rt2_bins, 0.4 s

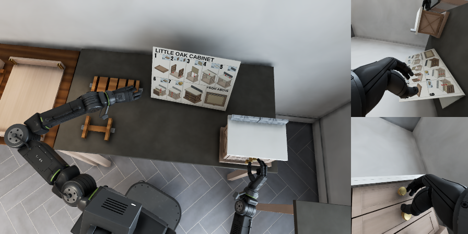R 528 -347 1029, 81 56 -16, 51 -56 65, 30, tips 12 19 104, 21 63 105, 5 60 105, -8 34 55, -18 33 50. L 519 268 1121, 71 0 -71, -36 86 -35, 28, tips 13 -19 104, 20 -59 105, 5 -60 106, -8 -34 55, -18 -33 50. Base. Camera 212 -110 2087, 29 16 -94, 50 -87 1

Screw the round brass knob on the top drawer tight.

0 119 149 151 102 116 128 167 128 128 128 128 128 128 128 129 128 128 128 128 128 128 128 128 128 128 128 128 128 167 128 128 128 128 128 128 128 128 128 128 128 128 128 128 128 128 128 128
